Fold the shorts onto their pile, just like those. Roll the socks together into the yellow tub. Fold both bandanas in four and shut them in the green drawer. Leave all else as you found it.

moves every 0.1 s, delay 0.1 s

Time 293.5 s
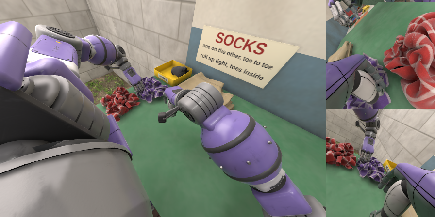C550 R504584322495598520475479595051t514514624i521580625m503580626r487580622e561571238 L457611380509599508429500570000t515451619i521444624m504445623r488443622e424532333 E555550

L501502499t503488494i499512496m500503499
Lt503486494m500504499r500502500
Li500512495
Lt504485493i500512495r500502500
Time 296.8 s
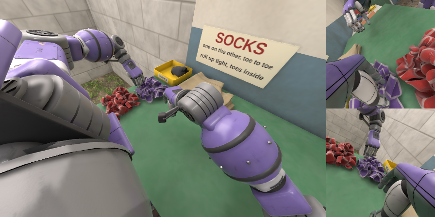C550 R504584322495598520475479595051t514514624i521580625m503580626r487580622e561571238 L460600379510599508425502567027t512484627i521422629m504462599r490463602e418532329 E555550

Li495479495m501495484
Lt501513497i497488496m501497494r499496491
Lt501504499m501498497
Lt501499501i499499500r500499499
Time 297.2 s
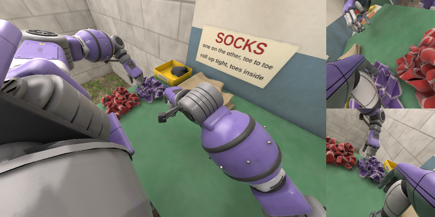C550 R504584322495598520475479595051t514514624i521580625m503580626r487580622e561571238 L460600379510599508425502567070t514512623i516398625m506457575r490460567e418532329 E555550

L499500501500501500500t501497501i500503501
L497500501500503499500t501492502i500509502m500500498r500499498
L496500501500504499500t500496501i500502500m500500499r500500501
L496500501500504500500t500490502i500506501m500500499r500500499
L497501501500503500500t500499500i500498499m500500501r500500501
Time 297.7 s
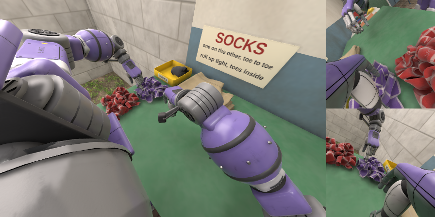C550 R504584322495598520475479595051t514514624i521580625m503580626r487580622e561571238 L459600379511599507428503569061t515506625i515404626m506456573r490459565e419532329 E555550

L497501501499503499500t500498500i500502500
L497501501499504499500t500491501i500510501m500500499r500500499
L497501502500504500500t500499499i500502499m500500501r500501500
L497501501500504500500t500500499i500501499m500500501
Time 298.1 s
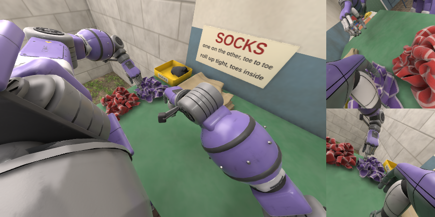C550 R504584322495598520475479595051t514514624i521580625m503580626r487580622e561571238 L458600380512599506432504573054t515501625i515407626m506456574r490459566e421531331 E555550

L497501501500504499500t500500499i500499499m500500501r500500501
L497501501500504499500t500497500i500504500
L498501500500503500500t500496500i500505500
L499502500500503500500t500496500i500505500
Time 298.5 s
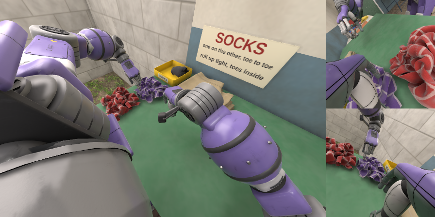C550 R504584322495598520475479595051t514514624i521580625m503580626r487580622e561571238 L457601380514599505436505577050t515498625i515410625m506456574r490460566e424531332 E555550

L499502500500503499500t500495500i500505500
L499502500i500505500
L499502500500501500500t500495500i500505500
L500503500t500497500
